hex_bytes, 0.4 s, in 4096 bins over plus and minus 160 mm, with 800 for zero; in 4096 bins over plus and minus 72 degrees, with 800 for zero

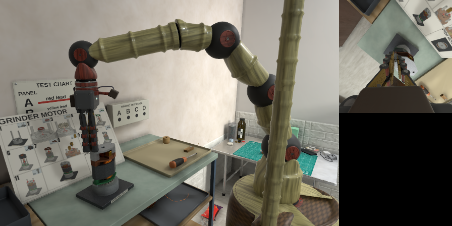R -250 250 630, 0 100 0, -13 0 99, 8. Camera 440, 0 22 97, 100 0 0

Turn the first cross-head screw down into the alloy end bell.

7E183B80D8017FADB6FFF
